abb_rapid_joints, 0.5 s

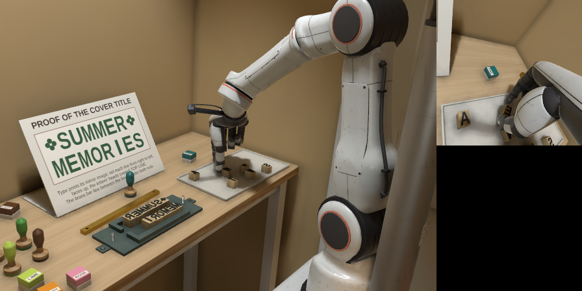R joints 17 2 123 -48 27 52, 575 -200 33, 4 -2 -100, 74 -67 4, 17, tips 21 39 176, 21 93 178, 9 62 105, -14 57 94, -30 56 84. Torso joints 372. Base. Camera -209 731 571, 60 -71 -37, -75 -66 5
MoveAbsJ [17.1,2.2,123.2,-48.3,26.8,52.3], vmax, fine, tool0;
g_MoveTo 16.8;
Set_thumb [21.2,39.3,176.4];
Set_index [21.3,93.2,178.2];
Set_middle [8.9,61.5,105.2];
Set_ring [-13.8,57.2,93.6];
Set_little [-30.0,55.7,84.5];
Set_torso [371.9];
Set_base [0.0,0.0,0.0];

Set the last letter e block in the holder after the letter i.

MoveAbsJ [17.3,1.8,123.9,-48.7,26.4,52.8], vmax, fine, tool0;
g_MoveTo 10.8;
Set_thumb [21.7,44.2,175.9];
Set_index [21.7,86.2,176.8];
Set_middle [9.0,61.8,103.6];
Set_ring [-14.1,57.0,92.3];
Set_little [-29.8,55.5,83.0];
Set_base [-0.1,0.1,0.0];
